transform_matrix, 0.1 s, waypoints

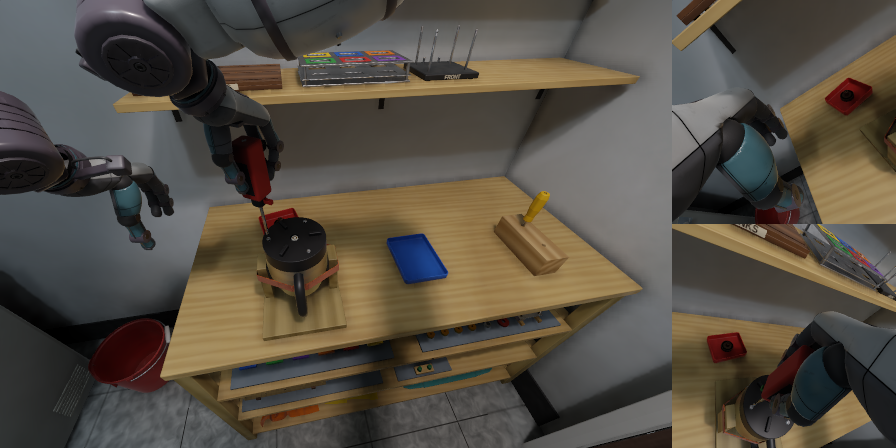R 628 65 369, 0 1 -100, 82 -57 -1, 35, tips 21 31 153, 29 86 155, 6 87 154. L 638 269 278, 1 -1 -100, -100 -1 -1, 74, tips 21 -11 153, 30 -105 155, 6 -105 155. Base. Head -10 42. Camera 204 -14 618, 73 -13 -67, -17 -99 0
right matrix: 0.567 0.824 0.002 0.628 0.823 -0.567 0.012 0.065 0.011 -0.005 -1.000 0.369; gripper: 0.035; thumb: 0.021 0.031 0.153; index: 0.029 0.086 0.155; middle: 0.006 0.087 0.154
left matrix: 0.006 -1.000 0.007 0.638 -1.000 -0.006 -0.007 0.269 0.007 -0.007 -1.000 0.278; gripper: 0.074; thumb: 0.021 -0.011 0.153; index: 0.030 -0.105 0.155; middle: 0.006 -0.105 0.155
base: 0.000 0.000 0.000
head: -0.173 0.734

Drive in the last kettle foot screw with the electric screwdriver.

right matrix: 0.567 0.824 0.002 0.628 0.824 -0.567 0.012 0.064 0.011 -0.005 -1.000 0.363; gripper: 0.020; thumb: 0.023 0.068 0.139; index: 0.029 0.060 0.147; middle: 0.006 0.073 0.149
left matrix: 0.005 -1.000 0.008 0.636 -1.000 -0.006 -0.007 0.270 0.007 -0.008 -1.000 0.279; middle: 0.006 -0.105 0.154
head: -0.176 0.734
